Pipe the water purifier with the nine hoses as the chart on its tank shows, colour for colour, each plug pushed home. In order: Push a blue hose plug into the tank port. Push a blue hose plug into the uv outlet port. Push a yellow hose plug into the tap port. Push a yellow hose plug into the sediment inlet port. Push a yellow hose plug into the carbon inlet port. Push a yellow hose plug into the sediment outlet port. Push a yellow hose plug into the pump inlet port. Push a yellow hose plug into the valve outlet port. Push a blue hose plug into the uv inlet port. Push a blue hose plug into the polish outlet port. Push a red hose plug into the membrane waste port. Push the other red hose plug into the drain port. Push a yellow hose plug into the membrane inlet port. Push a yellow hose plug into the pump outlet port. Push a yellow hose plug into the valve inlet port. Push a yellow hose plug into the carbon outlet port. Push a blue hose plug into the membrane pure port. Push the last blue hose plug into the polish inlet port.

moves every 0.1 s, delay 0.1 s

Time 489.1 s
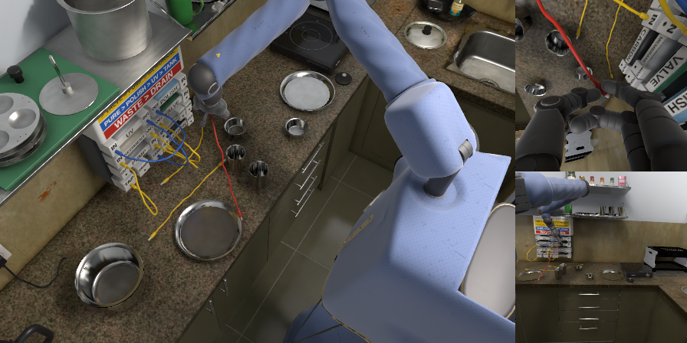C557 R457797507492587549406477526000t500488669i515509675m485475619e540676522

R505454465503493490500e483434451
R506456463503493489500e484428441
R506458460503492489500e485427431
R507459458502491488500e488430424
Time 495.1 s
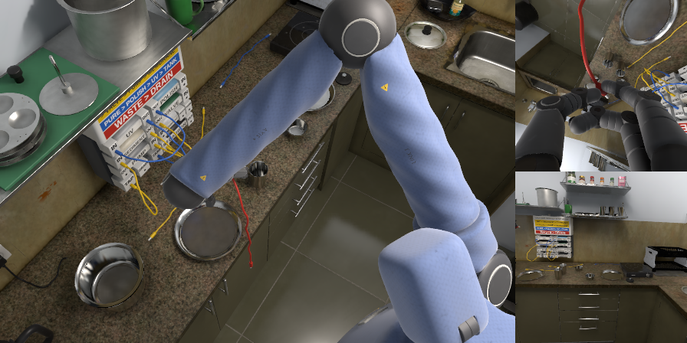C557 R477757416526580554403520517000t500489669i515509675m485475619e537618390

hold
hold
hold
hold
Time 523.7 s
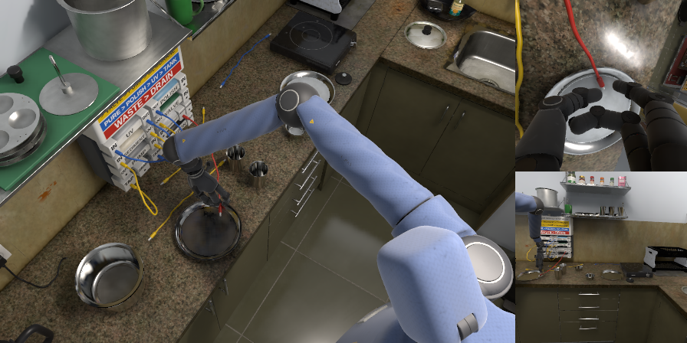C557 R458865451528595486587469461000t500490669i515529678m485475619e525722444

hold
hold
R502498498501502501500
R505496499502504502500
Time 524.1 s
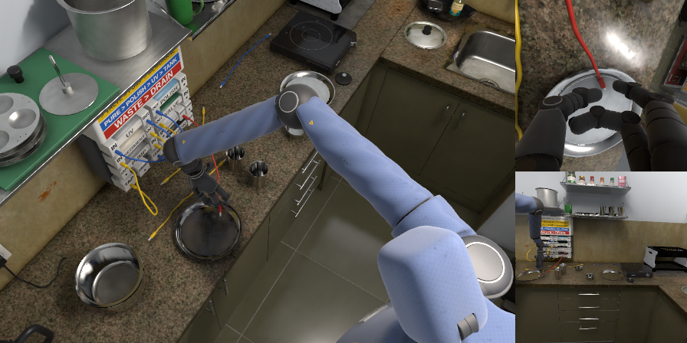C557 R458866451527595487587470460000t500490669i515529678m485475619e526722444

R509494500503508505500e522495515
R511491501503512507500
R514489502504517508500
R515489503504520510500
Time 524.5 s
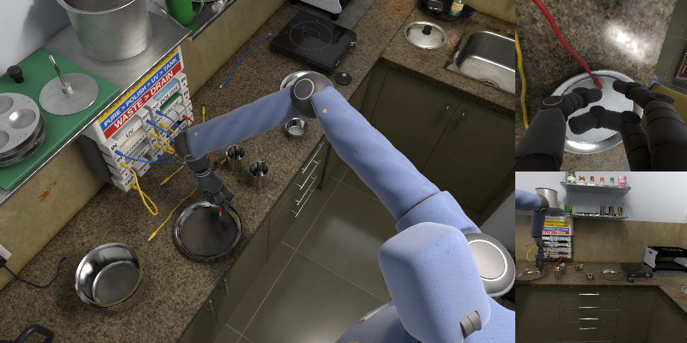C557 R462863452517598488581479445000t500490669i515529678m485475619e540719453

R511485507503522512500
R507484510501523512500
R500485514500524512500
R493486519500524512500
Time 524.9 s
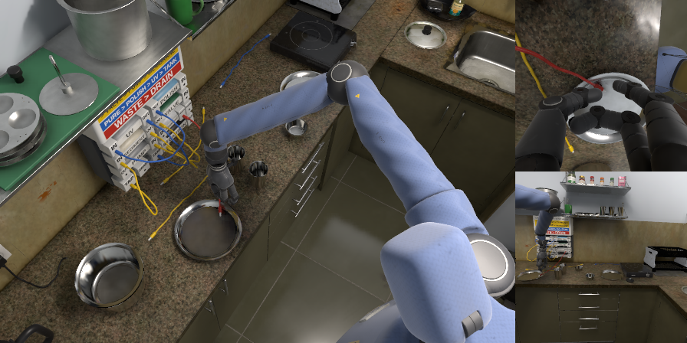C557 R464857457496599489560493421000t500490669i515529678m485475619e564719463

R484487524499522512500
R477488527498520511500
R476493526497518510500e512514504
R478498523497515508500
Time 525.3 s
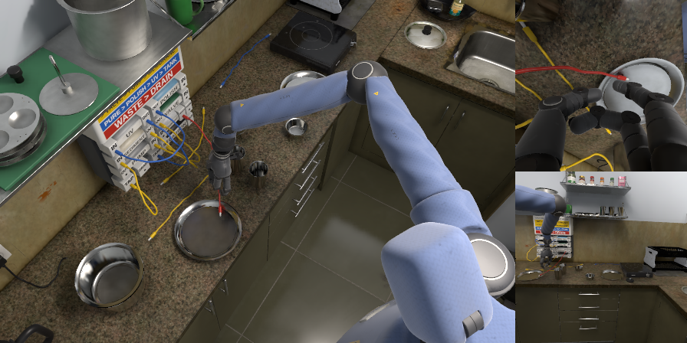C557 R456853468478597490535498406000t500490669i515529678m485475619e574723466

R483504517498511507500
R487508512499508505500
R494511505500504503500
R497507501
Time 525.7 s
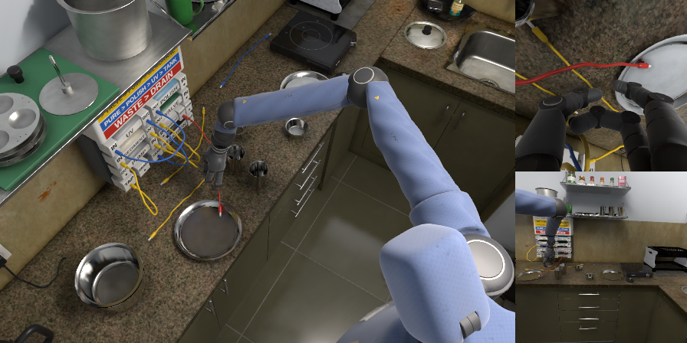C557 R450856475471595491523497403000t500490669i515529678m485475619e575729466

R500503498500500501500
hold
hold
hold
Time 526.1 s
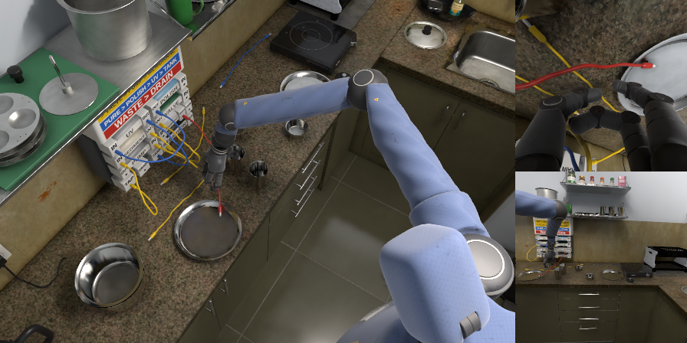C557 R450857474470595490523497403000t500490669i515529678m485475619e575730466

hold
hold
R499499499
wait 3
R500502498
R500506498
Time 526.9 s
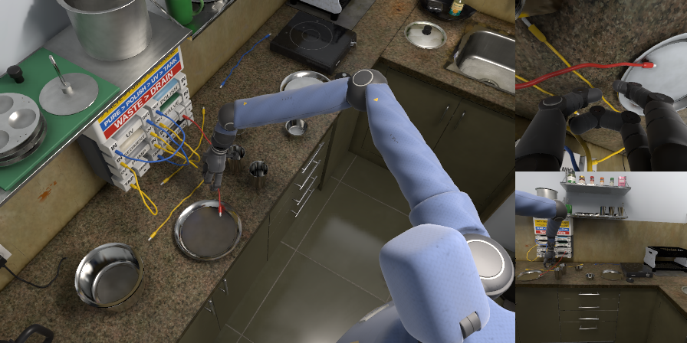C557 R450858475470595490523497403000t500490669i515529678m485475619e575730466

R500512498
R500516499
R500516499
R500513499
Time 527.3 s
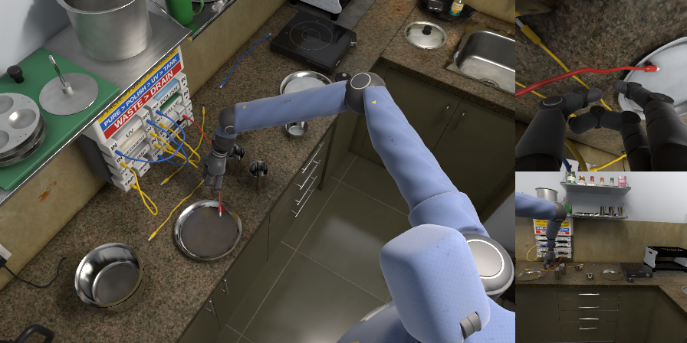C557 R450864474470595490523497403000t500490669i515529678m485475619e573734466

R500508499
R501504499
hold
hold
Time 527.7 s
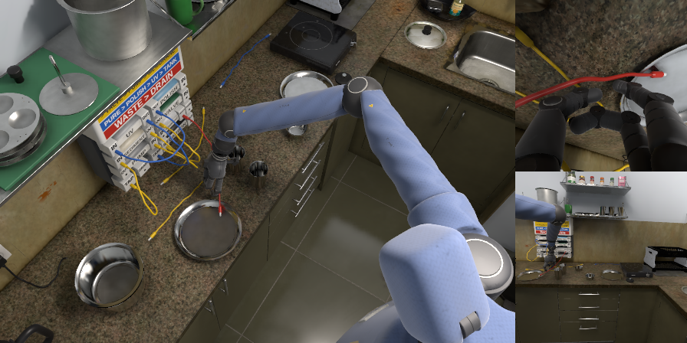C557 R450868474470595490523497403000t500490669i515529678m485475619e573736465

hold
R502499499
R506499499
R512498499
R517498500
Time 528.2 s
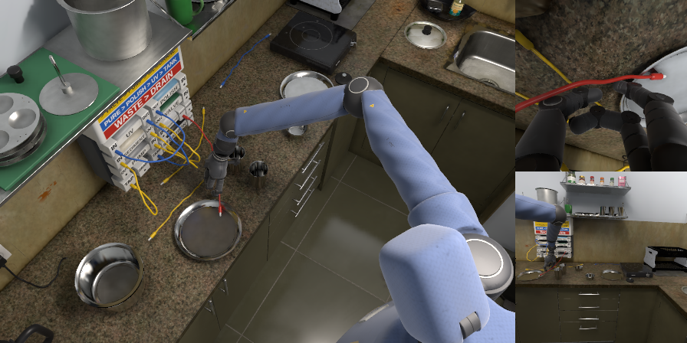C557 R452868475470595491523498403000t500490669i515529678m485475619e576736466

R520498500e514498504
R519499500
R514499499
R509498499
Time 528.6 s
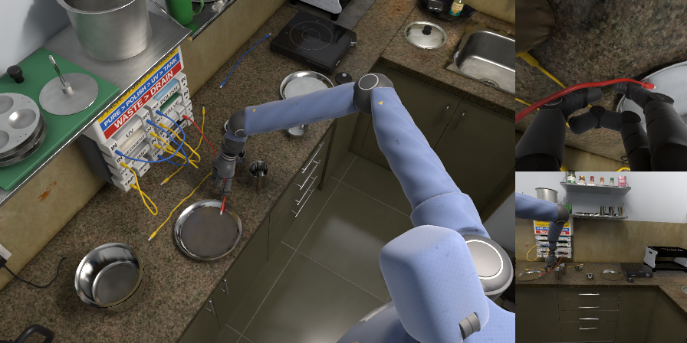C557 R459867475470595491523498403000t500490669i515528678m485475619e582735468

R503492498
R497484498
R493476498
R492472498
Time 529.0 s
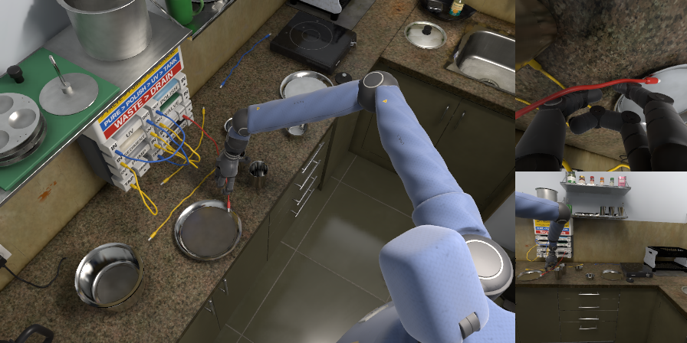C557 R460864475470595491523498403000t500490669i515528678m485475619e583732468

R493475498
R495484498
R497491498
hold
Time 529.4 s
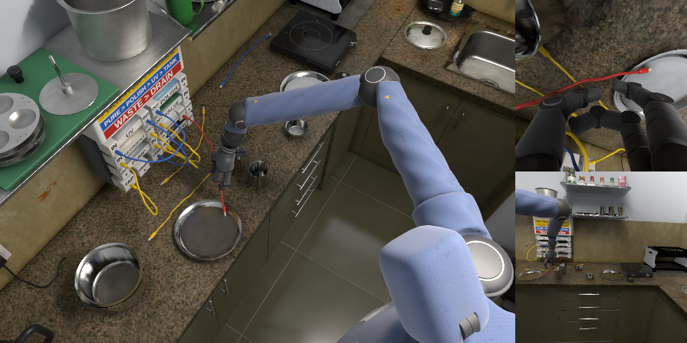C557 R457855475470595491523498403000t500490669i515528678m485475619e583729468

hold
hold
R500498495501499498500
R500496490502497497500
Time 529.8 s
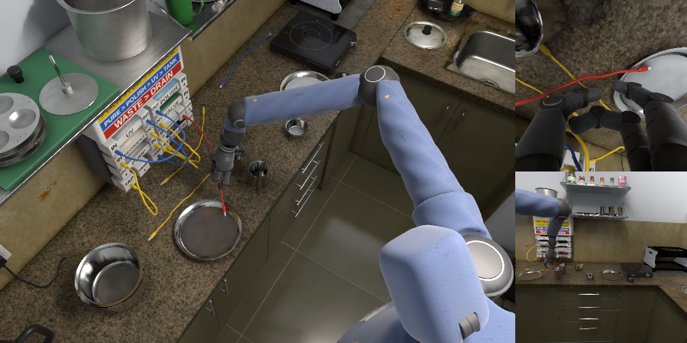C557 R457855475471595491523498403000t500490669i515528678m485475619e582728468

R499493482504495494500e479488496
R500492476505493491500e470483494
R500490468506489487500
R500488461507487484500
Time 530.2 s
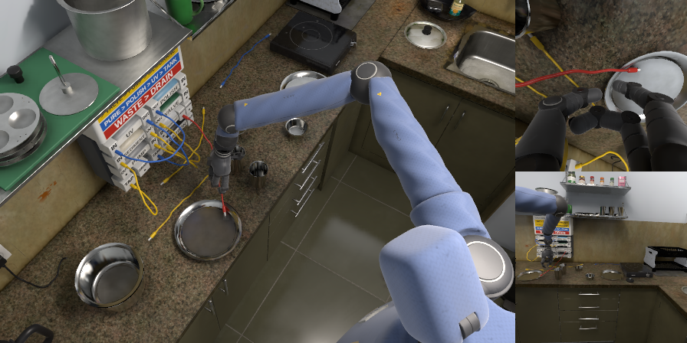C557 R458853465483598494534500406000t500490669i515528678m485475619e571721466

R500486458507486482500
R500486456506485481500
R500486455505484480500
R500487454504484480500
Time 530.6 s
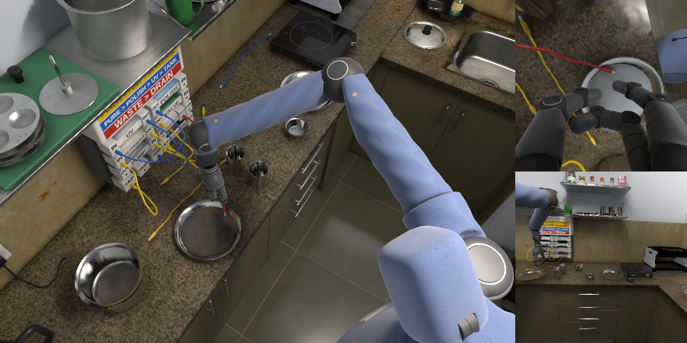C557 R458848448508600502553497415000t500490669i515528678m485475619e548712456

R500487455503485479500e430487459
R500487454502485479500
R499487455501486479500
R500489457500487480500e439497450
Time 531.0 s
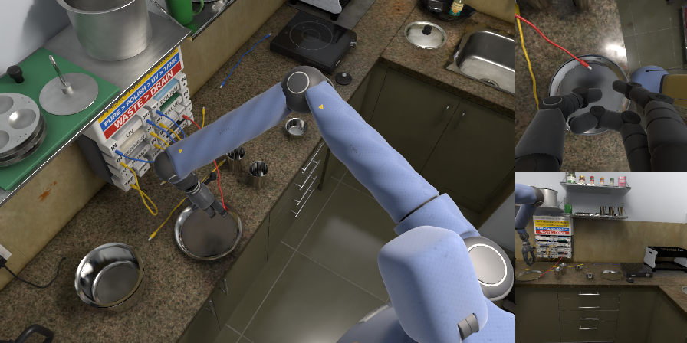C557 R459843430534594509567483428000t500490669i515528678m485475619e522707440

R500490462500489482500e442491446
R500490467500490484500e447487444
R500492473499492487500e457489450
R500494478499494490500e466495458
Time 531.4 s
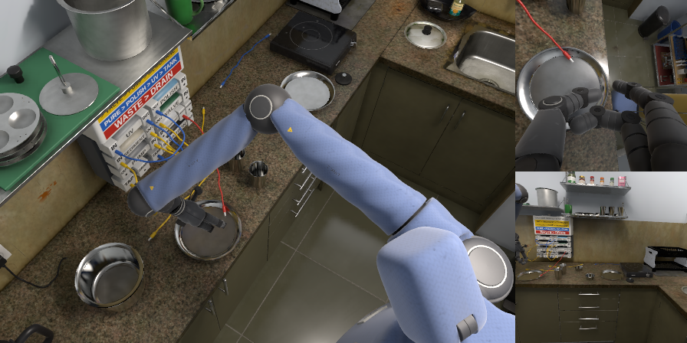C557 R460839416552584515572467439000t500490669i515528678m485475619e501701419

R500495486499497493500e477498470
R500497491499498495500e485502480
R501498495e491504489
hold
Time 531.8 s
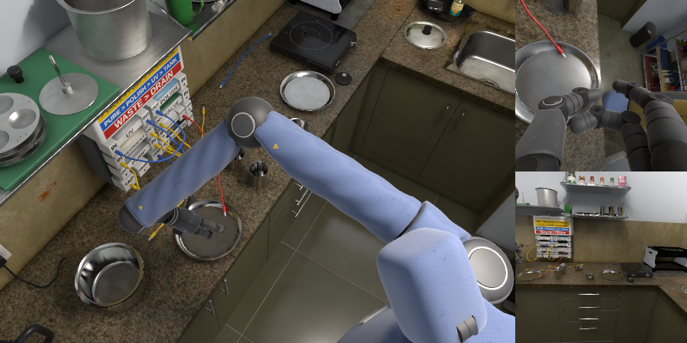C557 R460838412558580516571460442000t500490669i515528678m485475619e495700411

hold
hold
B502499500
B509495499
